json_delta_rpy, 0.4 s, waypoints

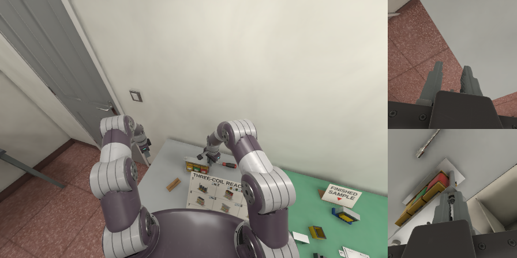R 464 -72 156, 0 0 -100, -69 -73 0, 9. L 494 352 171, 0 0 -100, -82 -57 0, 31. Base. Camera 24 7 905, 70 4 -71, 6 -100 0

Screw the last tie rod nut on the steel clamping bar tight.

{"right": {"position": {"x": 0.1, "y": -0.2, "z": 0.3}, "rotation": {"roll": 0.0, "pitch": 0.0, "yaw": -51.1}, "grip": 0.00}, "left": {"position": {"x": 0.1, "y": -0.3, "z": 0.1}}, "base": {"forward": 0.1, "left": 0.0, "turn_left": 0.0}}
